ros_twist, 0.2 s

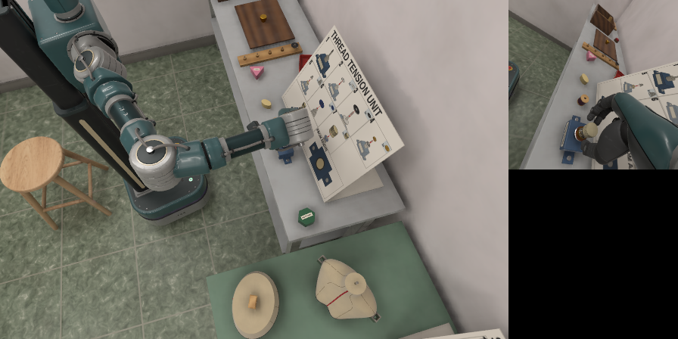R 461 -456 892, -1 -1 -100, 45 89 -2, 33, tips 15 22 124, 24 71 125, 6 71 125, -10 41 62, -22 40 55. Base. Camera 190 -891 1690, 16 42 -89, 90 -44 -5

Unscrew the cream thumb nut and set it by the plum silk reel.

twist: {linear: {x: 0.002, y: 0.000, z: 0.004}, angular: {x: 0.01, y: 0.00, z: -1.85}}
gripper: {position: 0.034}
thumb: {thumb_x: 0.000, thumb_y: 0.000, thumb_z: 0.000}
index: {index_x: 0.000, index_y: 0.000, index_z: 0.000}
middle: {middle_x: 0.000, middle_y: 0.000, middle_z: 0.000}
ring: {ring_x: 0.000, ring_y: 0.000, ring_z: 0.000}
little: {little_x: 0.000, little_y: 0.000, little_z: 0.000}
cmd_vel: {linear: {x: 0.000, y: 0.000}, angular: {z: 0.00}}
